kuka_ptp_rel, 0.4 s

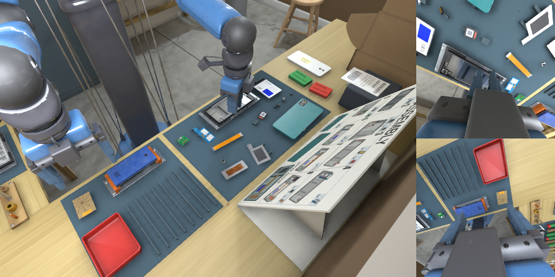R joints -1 3 106 0 -109 1, 448 -206 171, 0 0 -100, 0 -100 0, 94. L joints -3 -5 95 0 -90 32, 400 201 60, -1 0 -100, 49 -87 -1, 18. Torso joints 845. Base. Camera 795 -123 581, -52 30 -80, 55 84 -4

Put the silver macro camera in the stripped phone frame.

R: PTP_REL {A1 -0.01, A2 0.10, A3 -0.16, A4 0.00, A5 0.03, A6 0.01}
L: PTP_REL {A1 -8.34, A2 9.80, A3 -10.89, A4 -0.14, A5 1.10, A6 24.46}
